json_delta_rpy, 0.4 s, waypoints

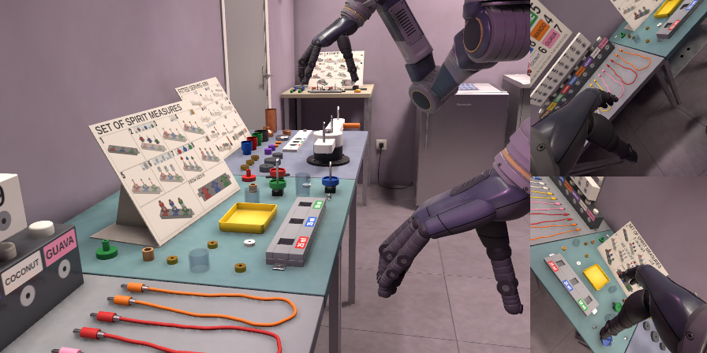R 351 -435 336, 0 0 -100, 100 0 0, 96, tips 15 -12 123, 21 106 124, 4 106 125, -13 107 122, -28 104 102. L 400 269 181, 2 3 -100, -82 58 0, 96, tips 15 12 123, 21 -106 124, 4 -106 125, -13 -107 122, -28 -104 102. Base. Camera 636 703 447, -11 -95 -28, -99 12 -4

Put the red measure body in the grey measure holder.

{"right": {"position": {"x": 0.2, "y": -0.7, "z": -0.4}, "rotation": {"roll": 0.0, "pitch": -0.1, "yaw": 0.0}}, "left": {"position": {"x": -6.0, "y": -1.6, "z": -3.5}, "rotation": {"roll": -1.8, "pitch": 1.2, "yaw": 0.2}}}
